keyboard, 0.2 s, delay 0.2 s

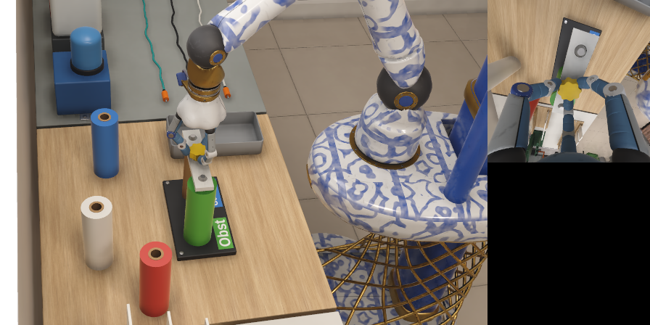R 16 1005 1045, -1 100 0, 100 1 -3, 27, tips 0 -21 145, 20 11 145, -19 10 145. Base. Camera 1212, 7 70 71, 99 -11 0

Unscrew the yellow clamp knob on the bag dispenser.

> d1 f1 q11 x15
